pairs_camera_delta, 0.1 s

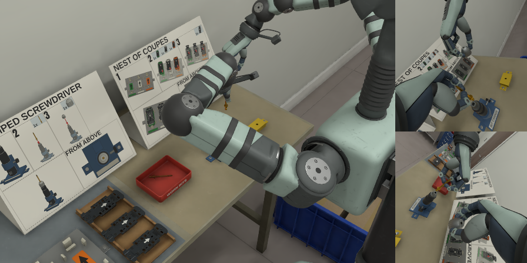R 113 -195 1488, -1 73 69, -90 29 -33, 21, tips 12 22 104, 20 55 105, 5 55 106, -8 37 47. L 84 -100 1423, 25 64 72, 37 63 -68, 0, tips 14 -30 90, 16 -44 92, 5 -38 54, -8 -35 48. Base. Camera 1114, 1 -73 -68

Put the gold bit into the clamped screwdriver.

R: position x=+0 y=+0 z=+0 rotation rx=-0.1 ry=+0.1 rz=+0.1 grip=-15 thumb thumb_x=+1 thumb_y=+12 thumb_z=-3 index index_x=-1 index_y=-6 index_z=-2 middle middle_x=+0 middle_y=-7 middle_z=-3 ring ring_x=+0 ring_y=+0 ring_z=+0 | L: position x=-7 y=+8 z=-1 rotation rx=-0.2 ry=-0.5 rz=-0.5 thumb thumb_x=+0 thumb_y=-3 thumb_z=-1 index index_x=+0 index_y=+3 index_z=-2 middle middle_x=+0 middle_y=+0 middle_z=+0 ring ring_x=+0 ring_y=+0 ring_z=+0 | base forward=+0 left=+0 turn_left=+0.0
